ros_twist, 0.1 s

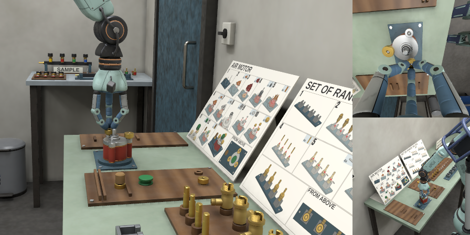R 352 64 94, 0 0 -100, -82 57 0, 9, tips 0 -12 147, 11 6 147, -11 6 147. Base. Camera 225 -1052 364, 27 94 -22, 96 -26 4

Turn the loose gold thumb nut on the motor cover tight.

twist: {linear: {x: 0.001, y: 0.001, z: -0.003}, angular: {x: 0.00, y: 0.00, z: 1.93}}
gripper: {position: 0.008}
thumb: {thumb_x: 0.000, thumb_y: 0.000, thumb_z: 0.000}
index: {index_x: 0.000, index_y: 0.000, index_z: 0.000}
middle: {middle_x: 0.000, middle_y: 0.000, middle_z: 0.000}
cmd_vel: {linear: {x: 0.000, y: 0.000}, angular: {z: 0.00}}
